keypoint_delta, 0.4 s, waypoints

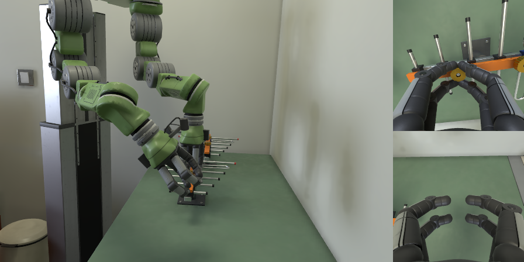R 9 268 676, 70 72 -2, -4 0 -100, 22, tips 19 -19 131, 18 19 131, -18 19 131, -18 -19 131. L -2 323 937, 0 100 0, 24 0 97, 0, tips 19 6 145, 18 -10 146, -18 -6 145, -18 7 145. Base. Camera 444, 1 20 98, 100 -4 0

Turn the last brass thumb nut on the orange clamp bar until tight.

R500499501500501504499501495t500499500i500500500m500500500r500500500 L498498500510500488491500514t499492496i500515493m500512493r500488494 B500500500
